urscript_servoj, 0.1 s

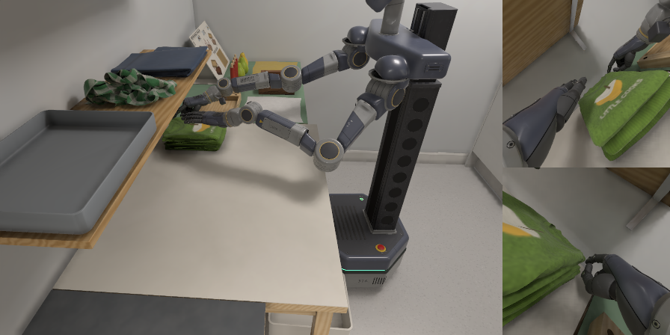R joints -9 76 62 9 -7 -24 -59, 847 -72 821, 47 18 -86, 80 32 50, 0, tips 33 78 94, 29 110 121, 5 40 64, -10 38 59, -22 38 55. L joints 35 63 -64 73 47 -39 8, 717 148 875, 45 -16 -88, -82 33 -48, 30, tips 55 -104 75, 27 -144 97, 5 -154 101, -18 -145 98, -40 -123 85. Torso joints 443. Base. Camera 507 1278 1505, 3 -82 -57, -100 -2 -2
servoj([-0.1569, 1.3336, 1.0782, 0.1575, -0.1222, -0.4147, -1.0381]) # right
rq_move(255) # right
set_thumb([0.033, 0.078, 0.094]) # right
set_index([0.029, 0.110, 0.121]) # right
set_middle([0.005, 0.040, 0.064]) # right
set_ring([-0.010, 0.038, 0.059]) # right
set_little([-0.022, 0.038, 0.055]) # right
servoj([0.6167, 1.1018, -1.1101, 1.2769, 0.8219, -0.6837, 0.1391]) # left
rq_move(176) # left
set_thumb([0.055, -0.104, 0.075]) # left
set_index([0.027, -0.144, 0.097]) # left
set_middle([0.005, -0.154, 0.101]) # left
set_ring([-0.018, -0.145, 0.098]) # left
set_little([-0.040, -0.123, 0.085]) # left
set_torso([0.443])
set_base([0.000, 0.000, 0.0000])

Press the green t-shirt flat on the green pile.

servoj([-0.1751, 1.3276, 1.0770, 0.1826, -0.1228, -0.4221, -1.0316]) # right
set_thumb([0.033, 0.078, 0.095]) # right
set_index([0.029, 0.110, 0.122]) # right
set_middle([0.005, 0.040, 0.065]) # right
set_index([0.027, -0.143, 0.097]) # left
set_base([0.000, 0.000, -0.0001])
